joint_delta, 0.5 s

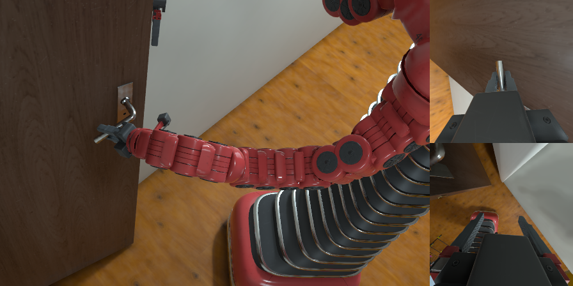R joints 59 35 -34 5 16 -38 14, 646 -230 1061, 0 0 -100, 0 -100 0, 80. L joints 22 13 -14 22 20 -31 58, 756 63 982, 57 -56 -59, 58 -23 78, 17. Torso joints 699. Camera 685 772 2009, -16 -55 -82, -99 4 17

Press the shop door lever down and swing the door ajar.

R501500499500499500500500 L591477528530647487239483
